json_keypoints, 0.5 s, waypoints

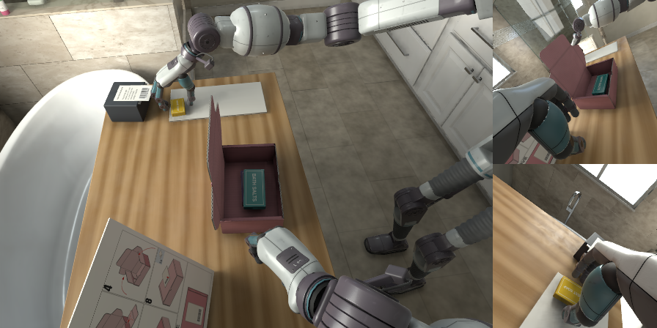R 937 -382 37, 3 1 -100, 100 8 3, 60, tips 21 17 153, 30 99 155, 6 97 154. L 727 233 145, 7 -13 -99, -49 86 -15, 42, tips 21 -27 153, 30 -89 154, 6 -89 155. Base. Camera 798 406 723, -7 -59 -81, -99 14 -2
{"right": {"points": [932.8, -383.1, 157.0, 896.6, -385.2, 35.7, 976.6, -378.8, 38.4], "thumb": [21.4, 17.3, 153.2], "index": [30.2, 98.6, 154.6], "middle": [6.1, 97.3, 154.3]}, "left": {"points": [718.1, 247.8, 263.9, 711.8, 259.3, 140.6, 742.0, 205.9, 149.7], "thumb": [21.4, -26.9, 153.2], "index": [30.2, -89.4, 154.4], "middle": [5.9, -89.3, 154.7]}, "base": [0.0, 0.0, 0.000]}

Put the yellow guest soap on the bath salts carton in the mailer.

{"right": {"points": [937.8, -384.1, 148.0, 906.3, -385.2, 27.8, 970.7, -380.1, 28.2], "thumb": [21.4, 24.2, 153.3], "index": [30.1, 88.8, 154.6], "middle": [6.1, 88.4, 154.2]}, "left": {"points": [720.7, 247.1, 262.7, 714.1, 258.7, 139.5, 744.4, 205.3, 148.5], "thumb": [21.3, -26.8, 153.2], "index": [30.2, -89.5, 154.4], "middle": [5.9, -89.4, 154.7]}, "base": [0.4, 0.0, 0.000]}
